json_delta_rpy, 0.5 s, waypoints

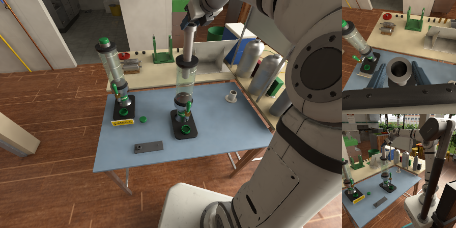R 622 263 1346, 54 49 -68, 67 -74 0, 54. Base. Camera -1 170 1544, 63 17 -76, 26 -96 0

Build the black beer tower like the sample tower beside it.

{"arm": {"position": {"x": -0.7, "y": -0.7, "z": -90.9}, "rotation": {"roll": -0.1, "pitch": 0.3, "yaw": -0.7}, "grip": 0.40}, "base": {"forward": 0.2, "left": 0.0, "turn_left": 0.0}}
